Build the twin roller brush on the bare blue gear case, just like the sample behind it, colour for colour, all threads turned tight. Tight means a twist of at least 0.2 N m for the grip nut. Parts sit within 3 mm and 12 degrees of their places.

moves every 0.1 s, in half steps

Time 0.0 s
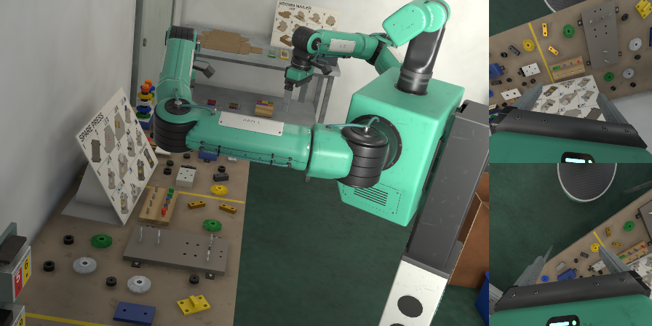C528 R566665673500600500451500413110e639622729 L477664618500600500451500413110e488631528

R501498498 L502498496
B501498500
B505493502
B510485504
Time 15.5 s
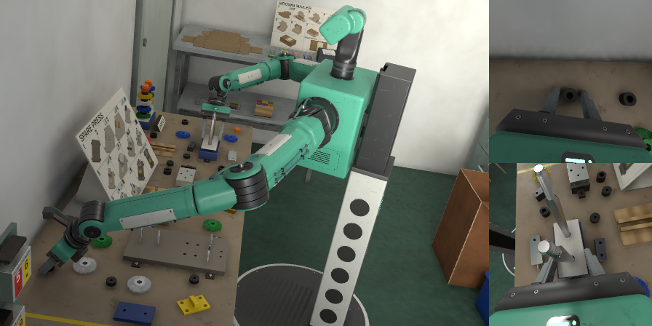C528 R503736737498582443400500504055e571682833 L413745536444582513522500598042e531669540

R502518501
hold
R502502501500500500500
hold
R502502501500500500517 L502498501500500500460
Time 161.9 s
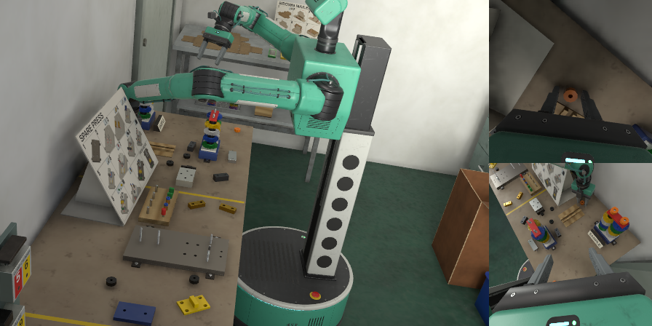C528 R488674784473582449412500547073e531651897 L427746719500600500462500592044e498656668

hold
hold
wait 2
L504498497500500500460
L504498497500500500460
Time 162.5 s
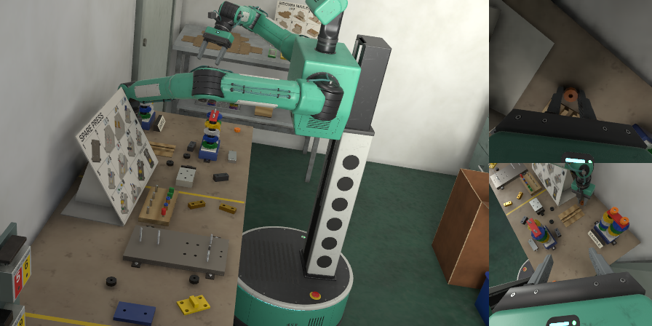C528 R488674784473582449412500547073e531651897 L427746719500600500462500592024e498656668

L503498499500500500471
hold
L504486500
L508464502e501476503
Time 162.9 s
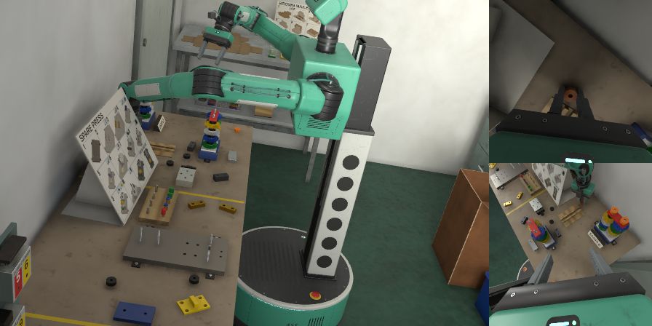C528 R488674784473582449412500547073e531651897 L428745719500600500462500592024e498655667

L518438504
L530418511500496500500
L547418519501490498500
L563428527501484498500
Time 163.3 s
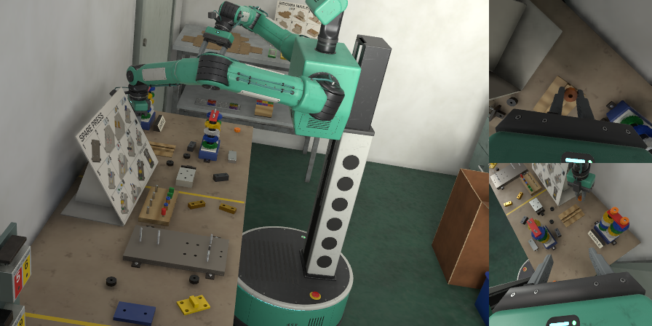C528 R488674784473582449412500547073e531651897 L436728722500600500457500590024e501643664

L574438530500482500500
L579444535500480500500
L581448534501478498500
L583450530501478498500
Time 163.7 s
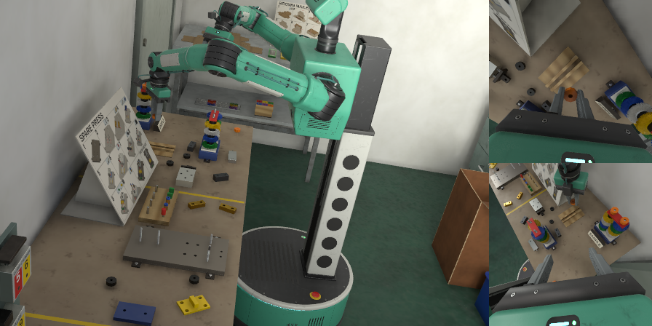C528 R488674784473582449412500547073e531651897 L453717730500600500443500582024e505630660

L586452525500478500500e524446496
L590454520500476500500e527444495
L594458513501476498500e528452489
L598464506501476498500e530454484
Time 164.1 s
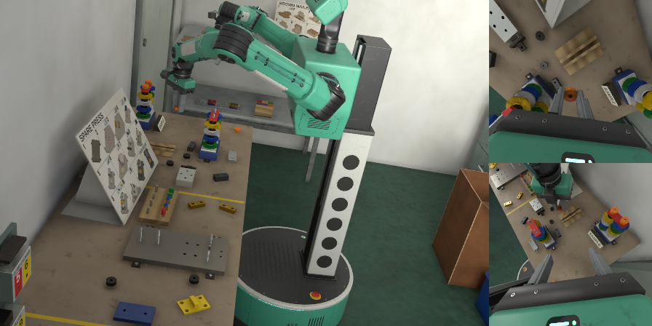C528 R488674784473582449412500547073e531651897 L472707733499600500429500571024e512617658

L598472500501476498500e533456483
L599476494501476498500
L599478489501474498500
L598480486500474500500
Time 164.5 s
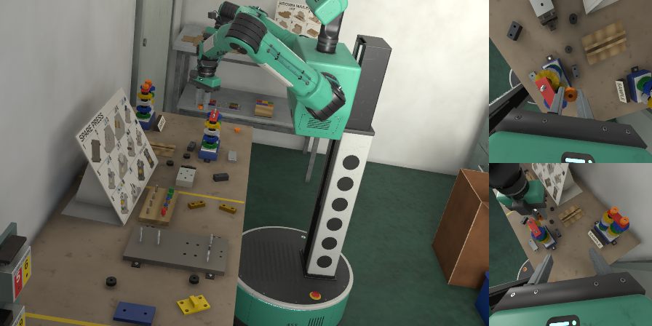C528 R488674784473582449412500547073e531651897 L494702732499600500417499556024e520607653

L588484486500478500500
L568488489501484498500
L542492492501490498500
L518496496
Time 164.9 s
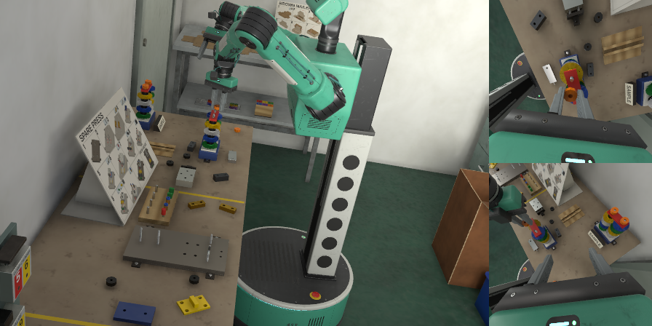C528 R488674784473582449412500547073e531651897 L506700730500600500412500547024e527602650

hold
hold
hold
hold
L499500497500494500500
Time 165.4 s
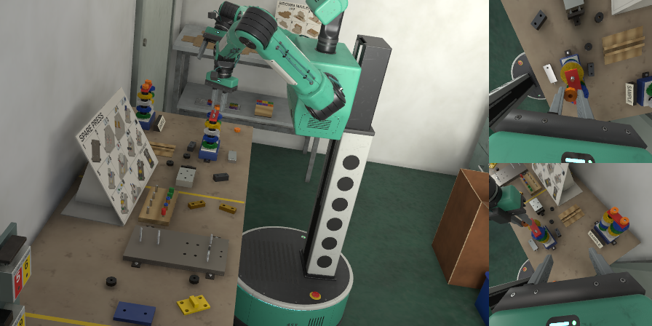C528 R488674784473582449412500547073e531651897 L506700730500600500412500547024e527602650

L498500495500490500500
L499500493500488500500
L498500490500486500500
L498500490500486500500
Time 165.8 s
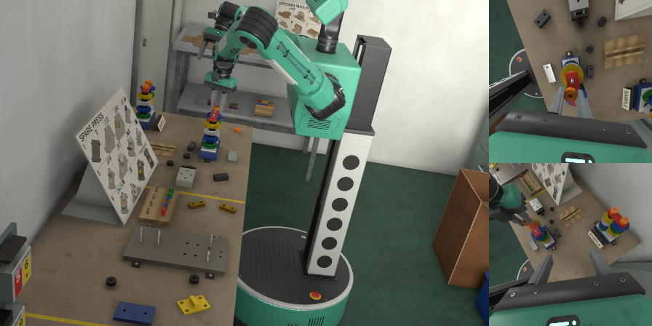C528 R488674784473582449412500547073e531651897 L506701729500600500408500539024e527601650

L498500490500486500500
L498502490500486500500
L498500490500486500500
L499500493499486502500
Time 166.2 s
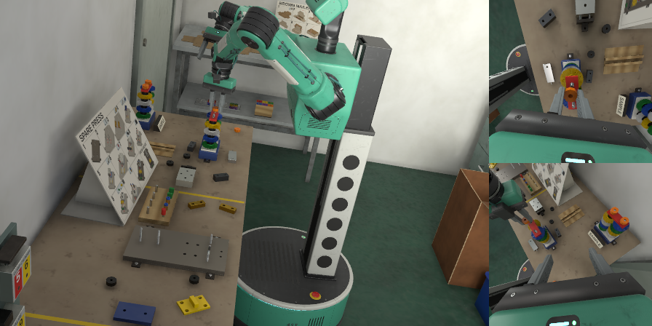C528 R488674784473582449412500547073e531651897 L505701727500600500404500528024e528601649

L499500493499486502500
L498500490500486500500
L498502490500486500500
L499506493500490500500
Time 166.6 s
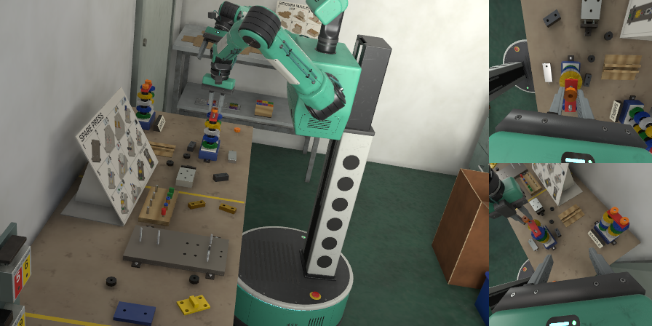C528 R488674784473582449412500547073e531651897 L504702725500600500402500518024e529600649

L502510496
L501514498
L503516499500506500500e492506507
L503512499500544500500e488518496
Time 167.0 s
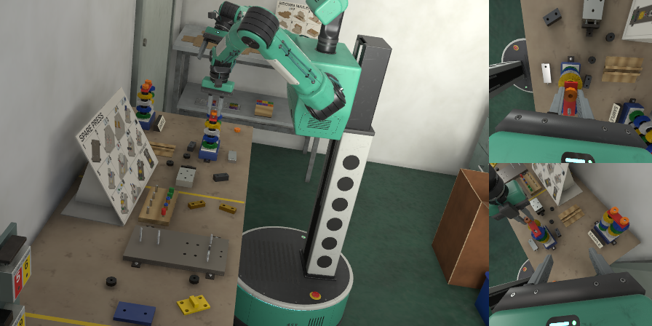C528 R488674784473582449412500547073e531652897 L504705725500600500402500518024e528601649

L501502498500586500500e483532480
L501498498500604500500
L501498498500608500500
L501498498500608500500
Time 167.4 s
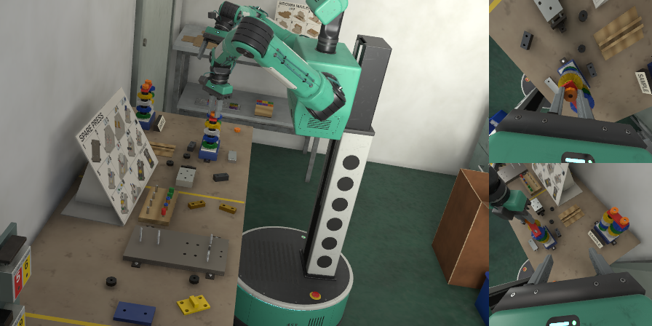C528 R488674784473582449412500547073e531651897 L504705725500600500438500578024e525608645

L501498498500608500500e488534483
L501498498500608500500
L501498498500608500500
L501498498500608500500e488530487
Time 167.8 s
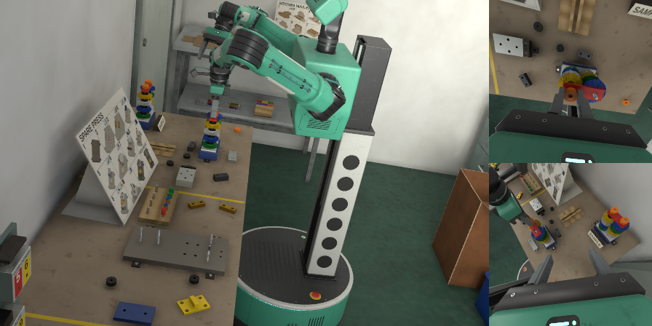C528 R488674784473582449412500547073e531652897 L504705725500600500515500599024e522616641

L501498498500606500500
L503498499500606500500
L503498499500608500500e493526492
L503498499500608500500
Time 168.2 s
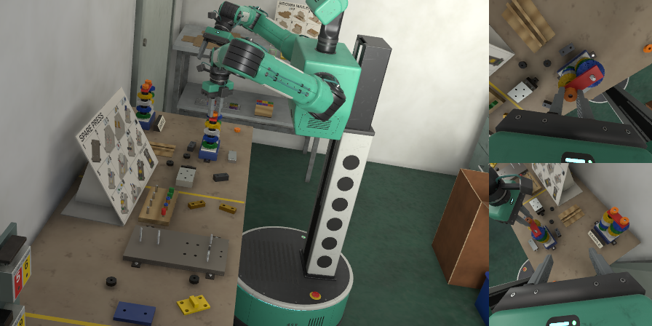C528 R488674784473582449412500547073e531652897 L504705725500600500582500557024e520622638

L503498499500608500500
L503498499500608500500e492522494
L503498499500608500500
L503498499500608500500
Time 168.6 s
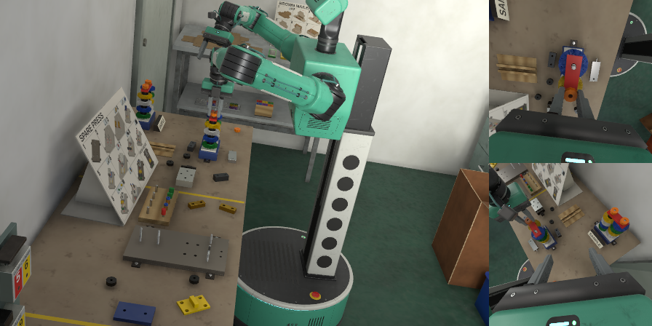C528 R488674784473582449412500547073e531651897 L504705725500600500598500479024e519627637

L503498499500608500500e494522495
L504498497500608500500
L504498497500606500500e496520496
L504498497500608500500
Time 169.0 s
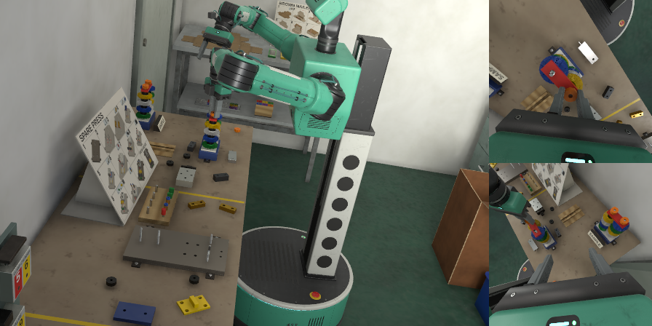C528 R488674784473582449412500547073e531651897 L504705725500600500552500415024e518632635

L504498497500608500500e496520496
L504498497500606500500
L504498497500608500500e496516498
L504498497500608500500
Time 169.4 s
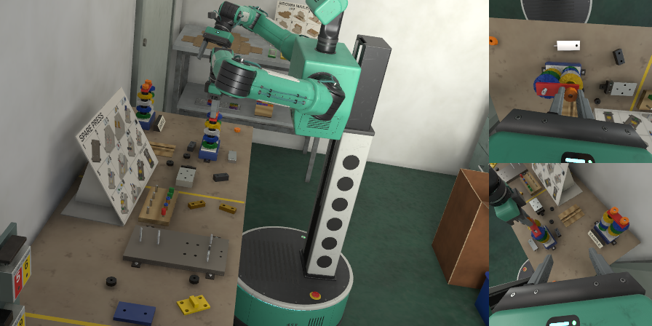C528 R488674784473582449412500547073e531651897 L504705725500600500473500404024e517636634

L504498497500608500500
L502498496500608500500e497518496
L502498496500600500500
L502498496500562500500
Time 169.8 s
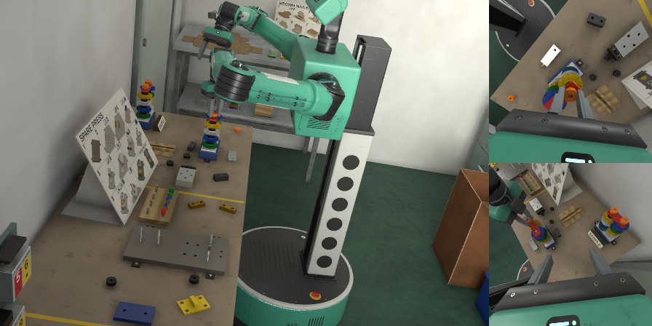C528 R488674784473582449412500547073e531651897 L504705725500600500412500452024e516640634

L502498496500522500500
hold
hold
L502498496500500500512
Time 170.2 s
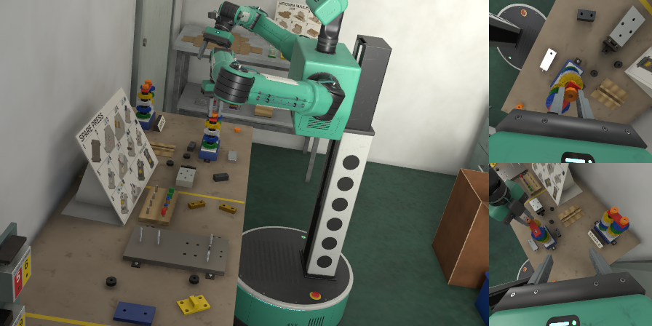C528 R488674784473582449412500547073e531651897 L504705725500600500408500461024e516640633

hold
hold
L503498499
L503498499500490500500
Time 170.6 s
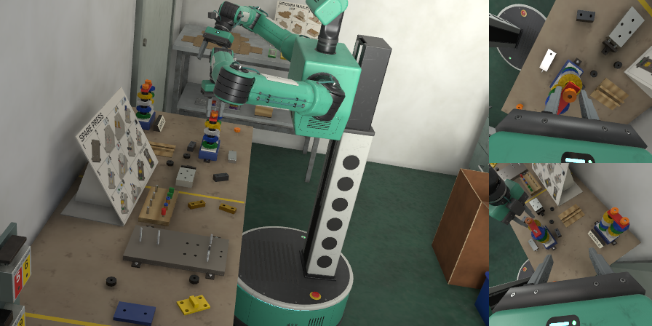C528 R488674784473582449412500547073e531651897 L504705725500600500408500461036e517640633

L504498500500454500500e501490503
L504498502500414500500
L502498501500396500500e502482505
L503498499500392500500
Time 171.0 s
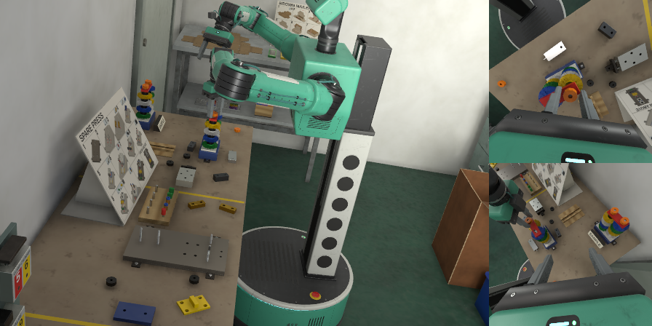C528 R488674784473582449412500547073e531651897 L504705725500600500441500419036e517637634

L503498499499392502500
L503500499499392502500e502484505
L502498501502394501500
L502498501502392501500e504480506
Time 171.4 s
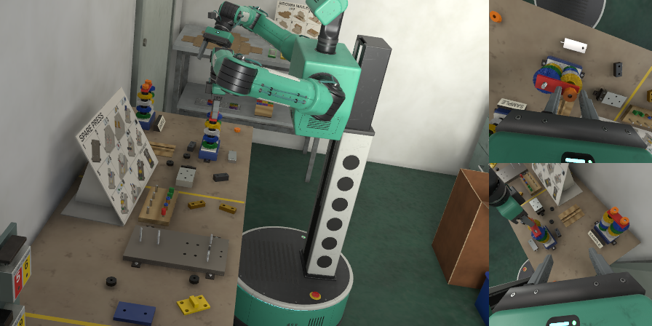C528 R488674784473582449412500547073e531652897 L504705725500600500519500402036e518634635

L501498498500392500500
L500498500500392500500
L502498501502392501500e504480506
L503498499502392501500
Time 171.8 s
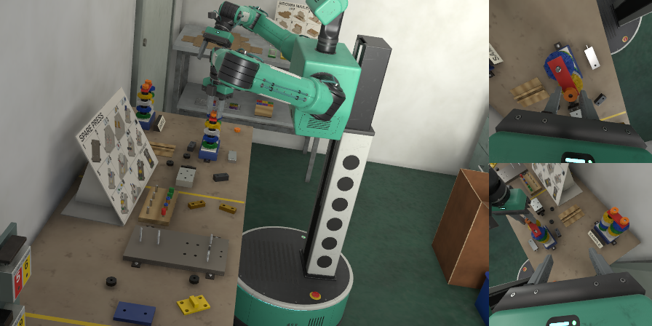C528 R488674784473582449412500547073e531651897 L504705725500600500585500447036e518629636

L503498499500392500500e505478507
L501500498500392500500
L500498500502392501500e506476510
L501498498500392500500
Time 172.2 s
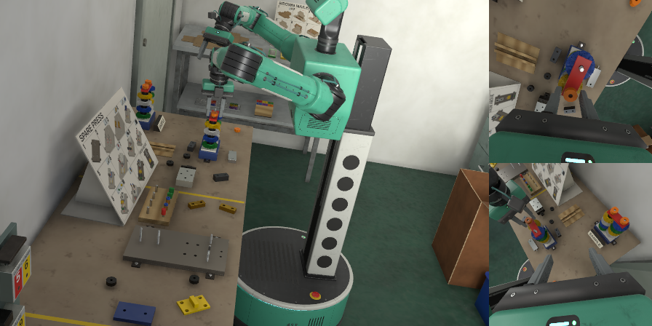C528 R488674784473582449412500547073e531651897 L504705725500600500597500526036e520624638

L503498499500394500500
L501498498500392500500e506478510
L501498498500392500500
L501498498499392502500
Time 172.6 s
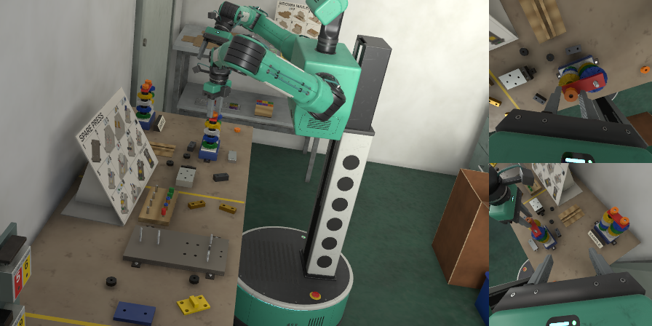C528 R488674784473582449412500547073e531652897 L503705725500600500547500588036e521619640

L503500499500392500500e506470514
L503498499502394501500
L503498499499394502500
L504498497500392500500e511470519
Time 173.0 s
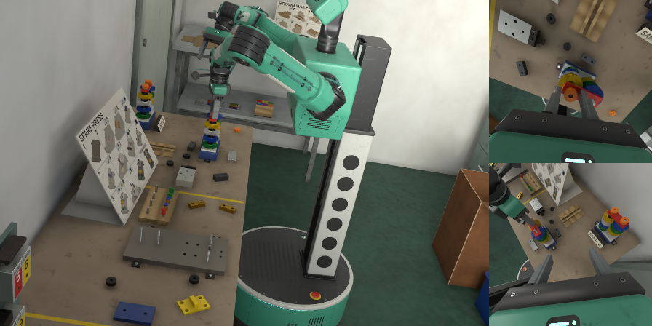C528 R488674784473582449412500547073e531651897 L504705725500600500468500595036e523612643

L501498498500392500500
L503498499500392500500
L503498499502392501500e513464524
L504498497500400500500
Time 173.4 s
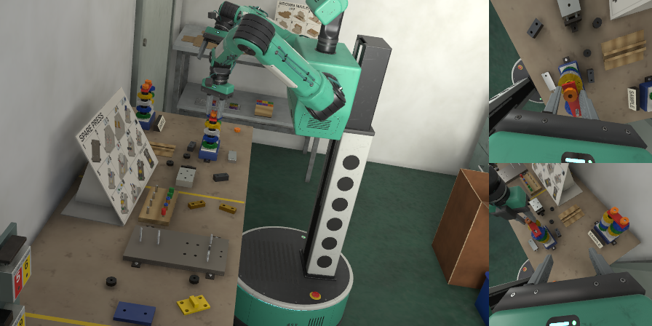C528 R488674784473582449412500547073e531651897 L504705725500600500409500541036e526604647

L503498499500438500500
L503498499500478500500
hold
hold
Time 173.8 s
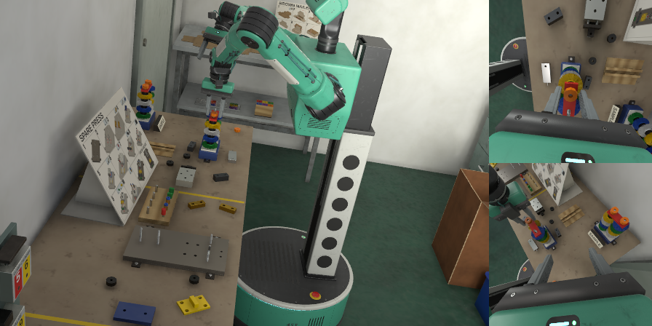C528 R488674784473582449412500547073e531651897 L504705725500600500401500514036e528601649

L501500498500500500464
hold
hold
hold
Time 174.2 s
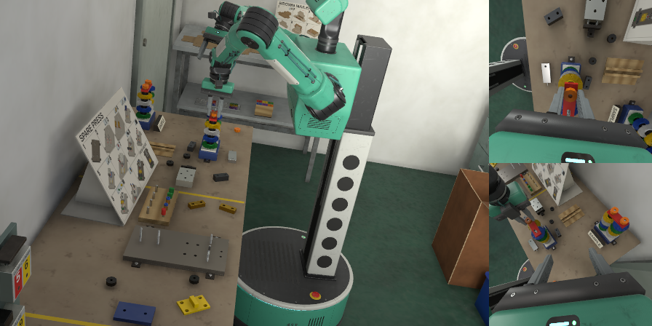C528 R488674784473582449412500547073e531651897 L504705725500600500401500514025e528601649

L503498499500508500500
L503500499500546500500
L503500499500586500500
L501500498500604500500
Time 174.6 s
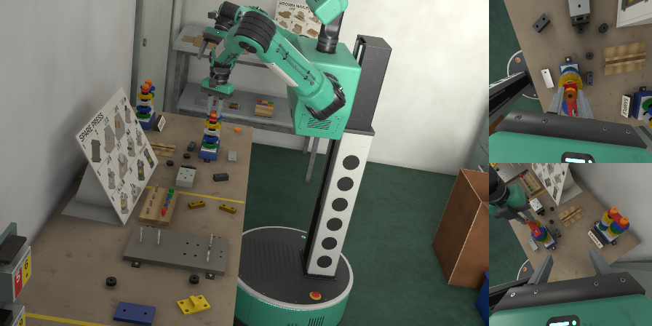C528 R488674784473582449412500547073e531651897 L504705725500600500411500546025e526605647

L503500499500608500500e486536479
L503500499500608500500
L503500499500606500500
L503500499500606500500
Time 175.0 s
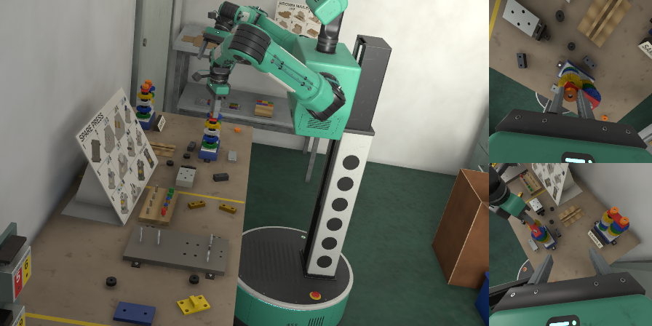C528 R488674784473582449412500547073e531651897 L503705725500600500472500596025e523613642

L503500499500608500500e488530487
L503500499500608500500
L503500499500606500500
L503500499500606500500e491528491
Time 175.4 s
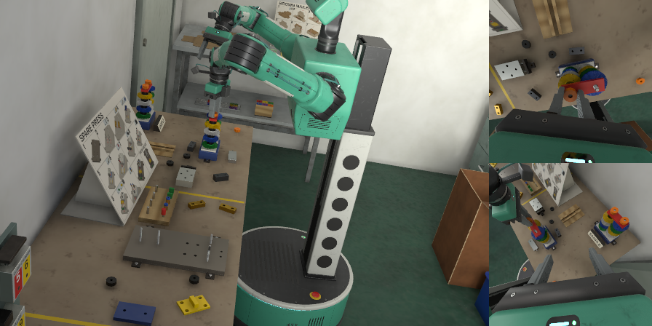C528 R488674784473582449412500547073e531651897 L503705725500600500551500586025e521619639

L504500497500606500500
L504500497500606500500
L504500497500608500500e492524494
L502500496500608500500
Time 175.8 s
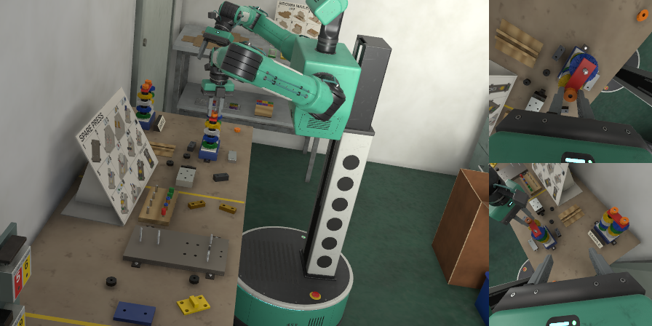C528 R488674784473582449412500547073e531651897 L504705726500600500597500522025e520625637

L502500496499606502500
L502500496499606502500e494522495
L502500496500606500500
L502500496500606500500
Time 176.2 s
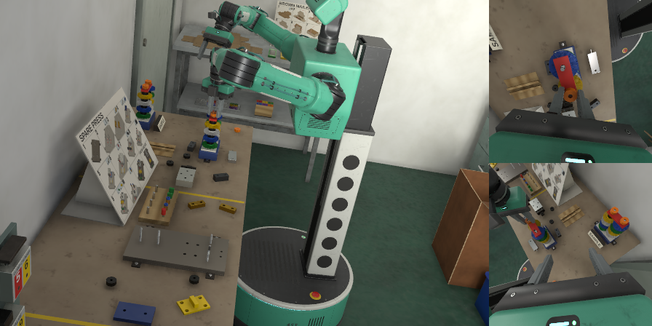C528 R488674784473582449412500547073e531651897 L504705726500600500584500445025e518630636

L502500496499608502500e496520496
L502500496499608502500
L502500496500608500500e496520496
L502500496500606500500
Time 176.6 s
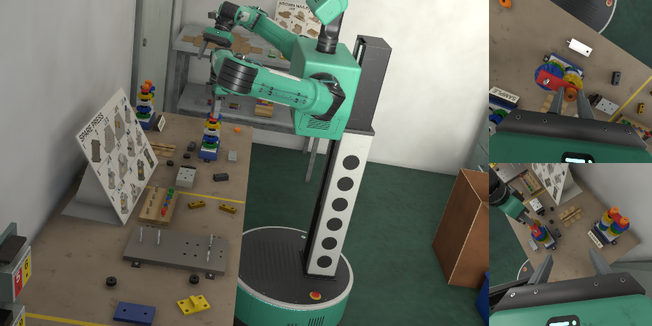C528 R488674784473582449412500547073e531651897 L504705725500600500518500402025e517634635

L502500496500606500500e496516498
L501500498500606500500
L501500498500608500500
L501500498500608500500e496516498
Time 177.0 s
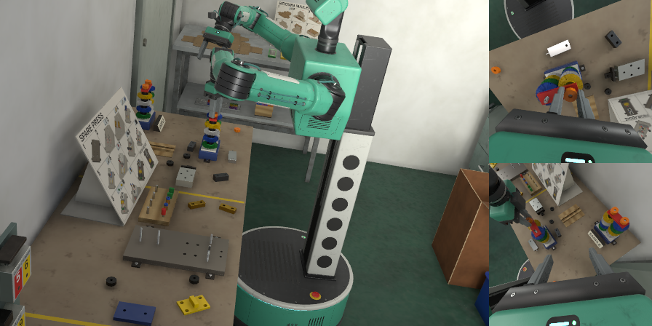C528 R488674784473582449412500547073e531651897 L504705725500600500441500419025e517638634

L501500498500600500500
L501500498500562500500
hold
hold
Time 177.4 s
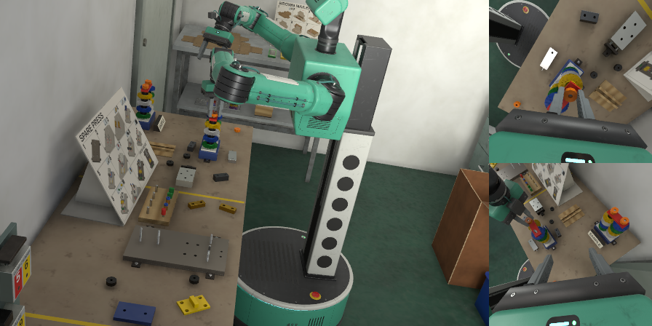C528 R488674784473582449412500547073e531651897 L504705725500600500410500456025e516640633

hold
L501500498500500500510
hold
hold
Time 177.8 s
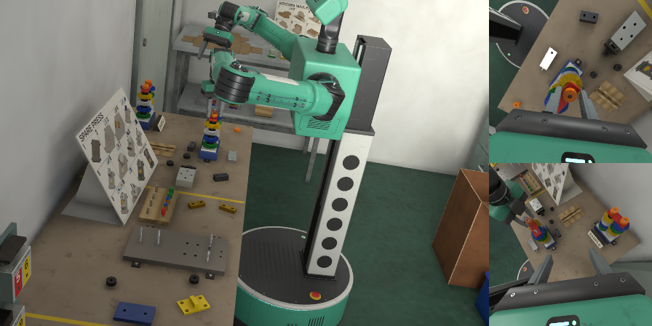C528 R488674784473582449412500547073e531651897 L504706725500600500410500456035e516640633

hold
L504498500500476500500
L504498500500432500500e501488503
L502498501500404500500
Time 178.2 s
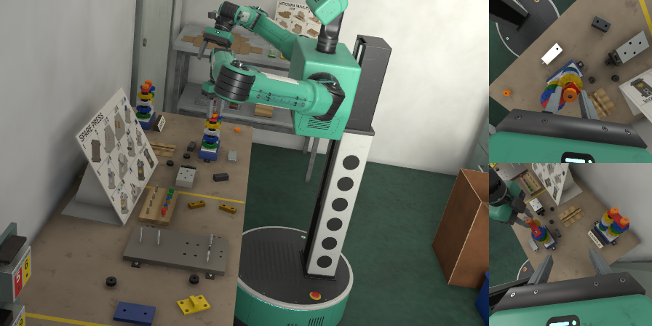C528 R488674784473582449412500547073e531651897 L504706725500600500430500429035e517639634

L502498501499394502500
L502500501499394502500e501486503
L503498499502394501500e505480503
L503498499502392501500
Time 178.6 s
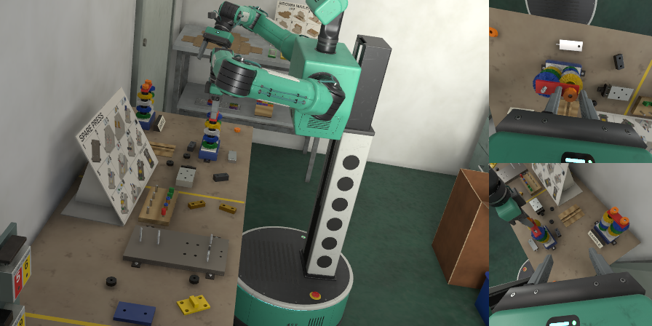C528 R488674784473582449412500547073e531651897 L504705725500600500503500400035e517635635

L502498501500394500500e503482504
L502500501500394500500
L500498500500392500500e503484504
L500498500502392501500
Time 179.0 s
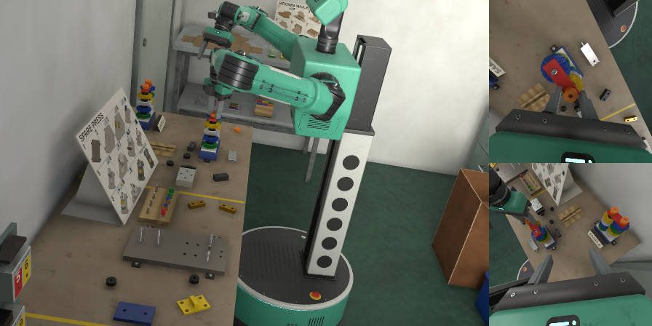C528 R488674784473582449412500547073e531651897 L504706725500600500575500433035e518631636

L501498498502394501500e506478505
L503498499500394500500
L503498499500394500500
L501498498500394500500e505480507
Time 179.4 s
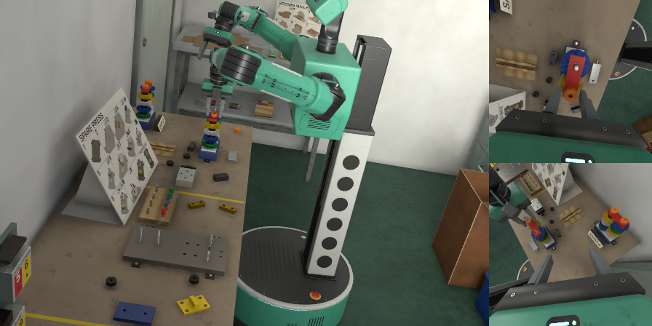C528 R488674784473582449412500547073e531651897 L504706725500600500600500507035e519627637

L501498498500392500500
L501498498499392502500
L503500499501394503500e506476510
L501498498502394501500
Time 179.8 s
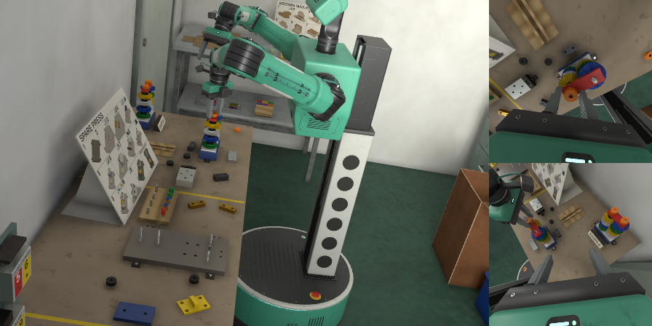C528 R488674784473582449412500547073e531652897 L504706725500600500563500578035e521621639

L501498498500394500500e505474512
L501498498500394500500
L503498499500392500500e507472513
L504498497500392500500
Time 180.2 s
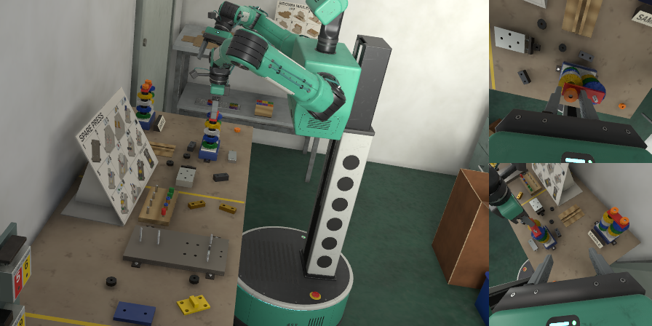C528 R488674784473582449412500547073e531651897 L503706725500600500487500599035e522615641

L503498499500394500500e510470516
L503500499500394500500
L503498499500394500500
L503498499502394501500e512466521
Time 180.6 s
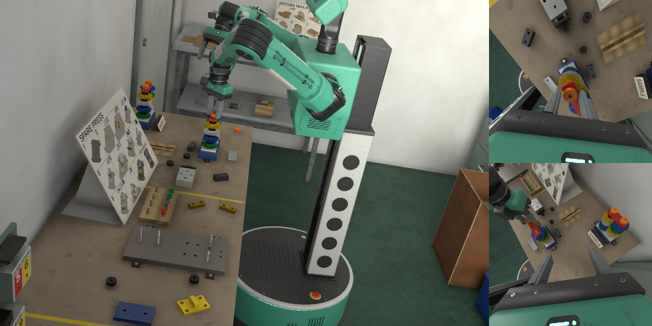C528 R488674784473582449412500547073e531652897 L504706725500600500419500559035e525609645

L504498497500394500500
L504498497500418500500
L503498499500460500500
L503498499500490500500
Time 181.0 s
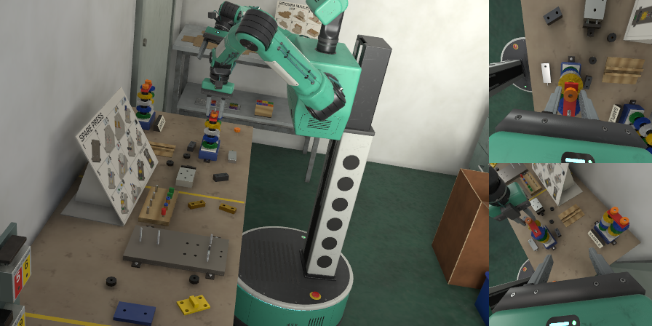C528 R488674784473582449412500547073e531651897 L504706725500600500401500515035e527603648

L501500498
hold
L503498499500500500464
hold
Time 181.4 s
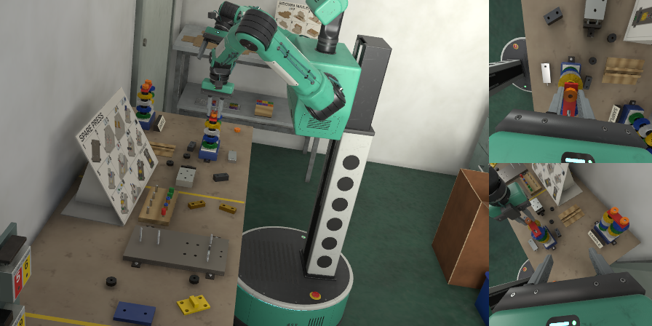C528 R488674784473582449412500547073e531651897 L504706725500600500401500514026e527603649

hold
hold
L501498498500524500500
L501498498500568500500
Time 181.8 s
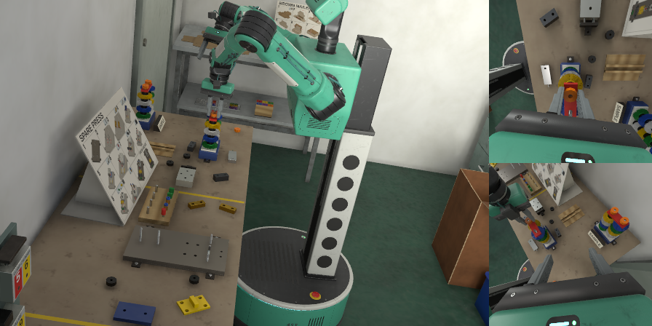C528 R488674784473582449412500547073e531651897 L504706725500600500404500528026e527603648

L501498498500598500500
L501498498500606500500e485534481
L501498498500606500500
L501498498500608500500
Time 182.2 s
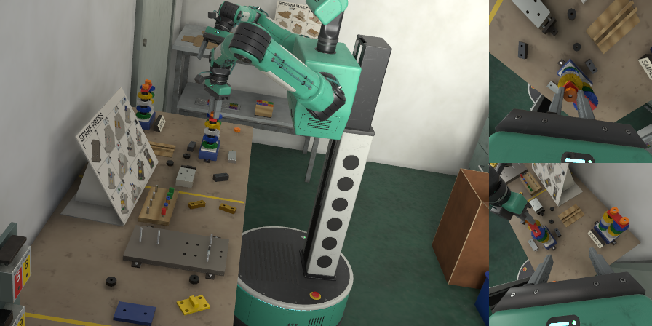C528 R488674784473582449412500547073e531651897 L503706725500600500454500589026e524611643

L501498498500606500500
L503498499500606500500e490528488
L503498499499608502500
L503498499500606500500
